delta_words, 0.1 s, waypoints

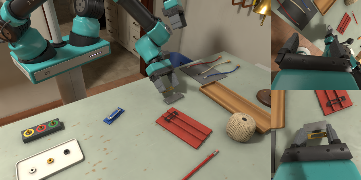R 130 443 598, 43 60 -67, -83 -1 -55, 60. L 187 269 797, 35 83 -44, -41 -29 -86, 94. Camera 1289, 0 61 79, 100 0 0

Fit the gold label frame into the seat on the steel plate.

R right 6 down 1 near 7 tipaway 0 close 3 L right 0
